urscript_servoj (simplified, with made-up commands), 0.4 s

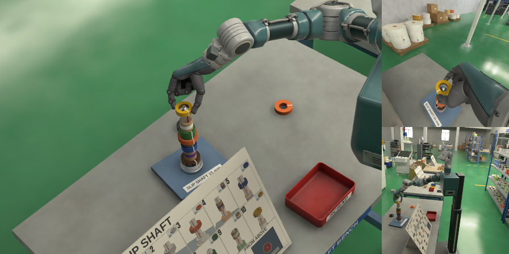R joints 57 35 -58 109 50 -65 67, 560 34 255, -6 50 -86, 99 12 0, 24, tips 15 19 124, 15 72 125, 6 45 63, -10 42 57, -22 42 51. Torso joints 753. Base. Camera -86 976 1396, 38 -57 -73, -87 -48 -8
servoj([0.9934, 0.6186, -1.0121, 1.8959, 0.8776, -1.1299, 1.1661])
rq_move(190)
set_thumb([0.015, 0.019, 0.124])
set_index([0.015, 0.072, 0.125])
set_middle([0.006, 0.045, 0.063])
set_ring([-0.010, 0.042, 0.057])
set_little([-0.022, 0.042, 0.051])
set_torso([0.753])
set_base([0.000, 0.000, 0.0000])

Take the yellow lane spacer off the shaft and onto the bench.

servoj([1.0519, 0.6165, -0.9912, 1.9078, 0.9312, -1.1869, 1.1715])
rq_move(232)
set_thumb([0.017, 0.037, 0.120])
set_index([0.017, 0.056, 0.122])
set_ring([-0.011, 0.042, 0.057])
set_little([-0.021, 0.042, 0.051])
set_base([0.000, 0.000, -0.0002])
